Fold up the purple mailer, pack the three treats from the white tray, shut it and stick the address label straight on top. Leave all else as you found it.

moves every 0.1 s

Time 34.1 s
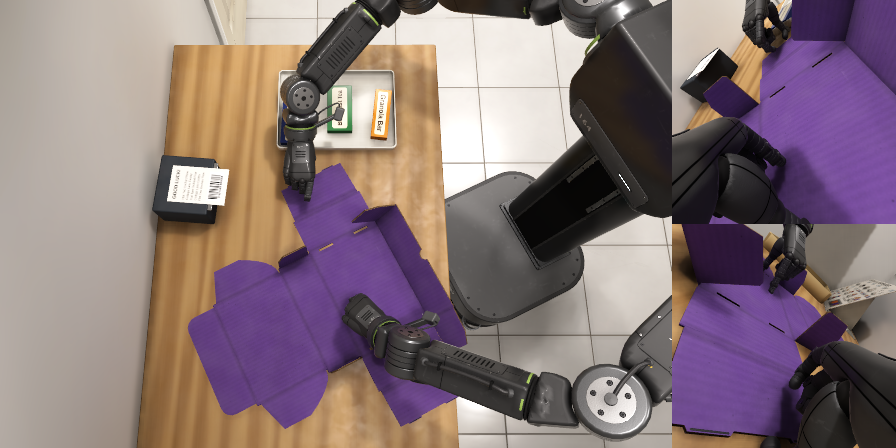C575 R486764344500598479498479402030t513510591i513568591m505537562r492534556l482533550e536699420 L514761277499600501569501427045t512501606i512425607m505462553r492464547l482465543e593686239

R504503493
R504501493
R503500494
R502498495t501501500
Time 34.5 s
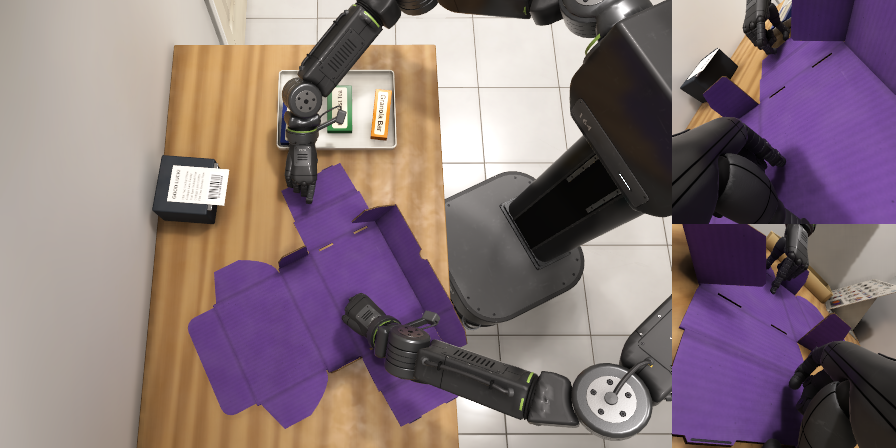C575 R486764343499598480498480402031t512509591i513568591m505537562r492534556l482533550e536699420 L514761277499600501569501427045t512501606i512425607m505462553r492464547l482465543e593686239

R502497496
R502495496
R501493496t503503499
R501491496
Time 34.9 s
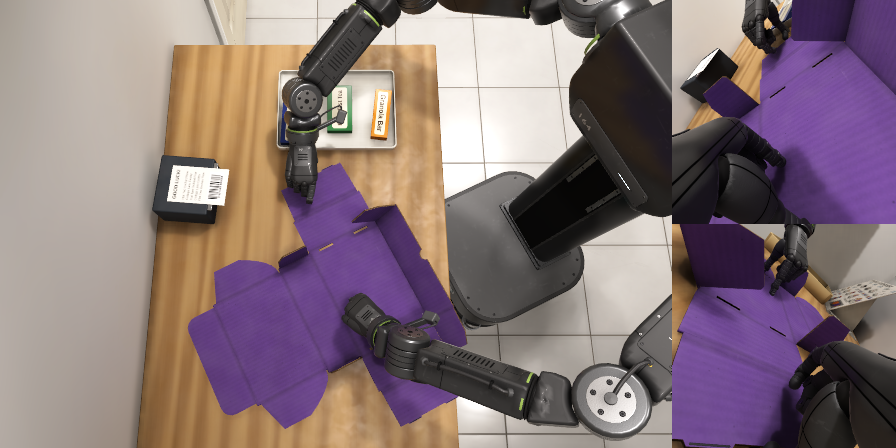C575 R487763343499598480498480402032t511508592i513568591m505537562r492534556l482533550e536699420 L514761277499600501569501427045t512501606i512425607m505462553r492464547l482465543e593686239

R501491496t503504498
R502492496
R501499499t503505498
R499506501
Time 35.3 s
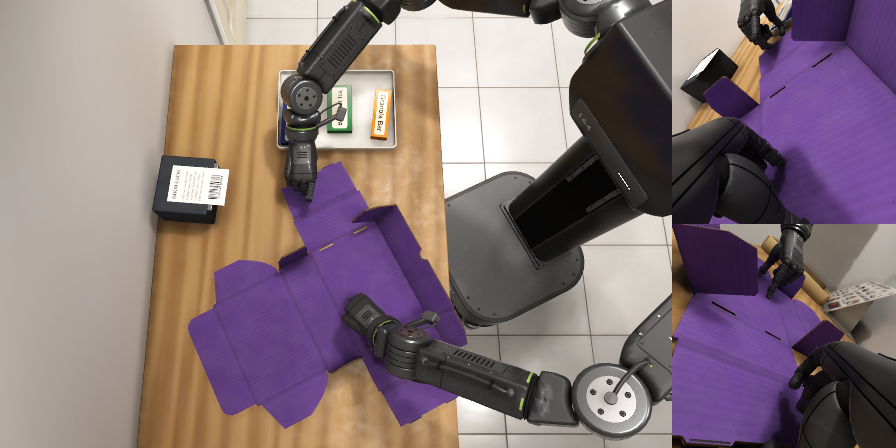C575 R486760343499598479498479402031t512509591i513568591m505537562r492534556l482533550e536698421 L514761277499600501569501427045t512501606i512425607m505462553r492464547l482465543e593686239

R498511502
R499512502
R501508499
R502505496
